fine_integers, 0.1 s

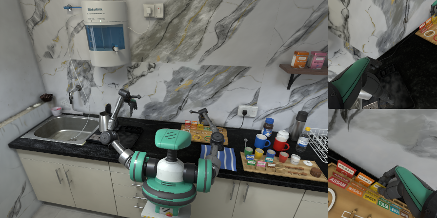R 823 -163 76, 14 0 -99, 99 -5 14, 3, tips 15 39 125, 24 56 126, 7 57 126, -10 42 58, -22 41 52. L 491 365 308, 0 0 -100, -100 0 0, 96, tips 15 12 123, 21 -106 124, 4 -106 125, -13 -107 122, -28 -104 102. Base. Camera -797 -144 1010, 88 18 -45, 20 -98 -1
82348,-16343,7611,22048,20969,1565,312,1513,3863,12452,2423,5631,12588,669,5717,12563,-965,4213,5751,-2175,4114,5235,49062,36518,30777,-22219,22205,-18,9600,1507,1202,12308,2109,-10566,12423,399,-10619,12530,-1253,-10691,12154,-2813,-10436,10222,0,0,0

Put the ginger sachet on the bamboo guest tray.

82360,-16326,7608,22045,20969,1568,582,1513,3713,12462,2421,5820,12586,669,5906,12559,-968,4158,5771,-2108,4029,5311,49064,36527,30762,-22221,22204,-15,9600,1507,1202,12308,2109,-10566,12423,399,-10619,12530,-1253,-10691,12154,-2813,-10436,10222,0,15,-4
